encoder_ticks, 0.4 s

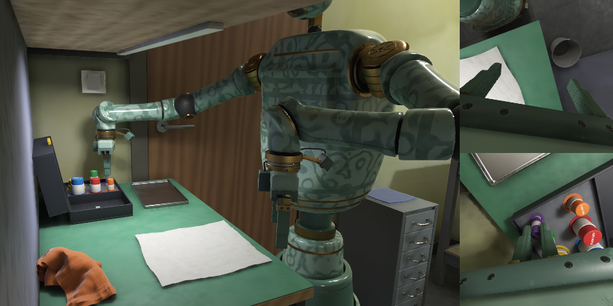R joints 53 50 -38 53 93 -105 42, 510 -538 75, 1 1 -100, 31 95 1, 15. L joints 58 61 -69 130 104 -110 68, 347 250 128, 1 -1 -100, 55 84 0, 110. Torso joints 361. Base. Camera 764 761 404, -50 -85 -19, -86 50 3
2651,2622,1619,2651,3110,858,2525,15,2704,2744,1261,3527,3226,794,2817,110,361,0,0,2048

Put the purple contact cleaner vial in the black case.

2647,2612,1618,2632,3095,879,2506,10,2704,2744,1261,3527,3226,794,2817,110,361,0,0,2048
